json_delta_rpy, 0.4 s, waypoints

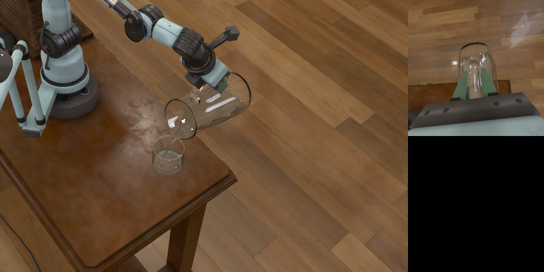R 389 -75 200, 35 42 -83, 77 -64 0, 25. Camera 323 -858 947, 5 64 -77, 99 6 12

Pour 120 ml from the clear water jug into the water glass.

{"arm": {"position": {"x": -1.8, "y": -1.9, "z": 5.3}, "rotation": {"roll": 1.2, "pitch": -1.0, "yaw": 0.0}, "grip": 0.00}}
